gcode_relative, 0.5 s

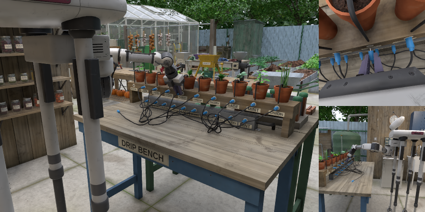R 832 72 142, 49 1 -87, 2 -100 0, 12. Base. Camera -272 -782 438, 71 65 -26, 67 -74 -1

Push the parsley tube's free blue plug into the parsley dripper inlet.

G91 G1 X15.1 Y-0.1 Z0.3 A0.0 B0.0 C0.0 S0.2
M100 (base) -0.4 0.0 0.0
